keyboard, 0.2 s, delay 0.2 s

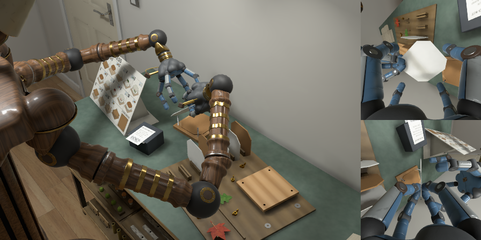R 4 948 1354, -35 71 62, 37 -50 78, 5, tips 0 -12 178, 13 0 178, 0 13 178, -11 -1 179. L -39 960 1428, 35 71 -62, -86 50 9, 151, tips 0 85 179, 85 0 179, 0 -85 179, -86 0 179. Base. Camera 1193, -3 60 80, 100 5 0

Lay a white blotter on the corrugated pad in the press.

R> x5 L> d11 f20 s6
